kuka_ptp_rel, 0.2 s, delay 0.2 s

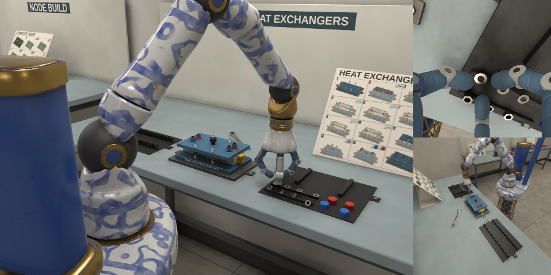R joints 51 32 10 106 -7 43 75, 393 -304 26, 1 1 -100, -38 -93 -1, 24, tips 0 -20 132, 18 10 133, -17 10 132. Torso joints 503. Base. Camera -546 -354 496, 91 24 -35, 25 -97 -1

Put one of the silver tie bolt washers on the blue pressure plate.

PTP_REL {A1 0.04, A2 0.25, A3 0.02, A4 0.01, A5 0.04, A6 -0.17, A7 -0.12}
GRIP(9.9)
SET_thumb({thumb_x 0.0, thumb_y 2.3, thumb_z -1.2})
SET_index({index_x -3.1, index_y -1.8, index_z -1.2})
SET_middle({middle_x 3.1, middle_y -2.0, middle_z -2.1})
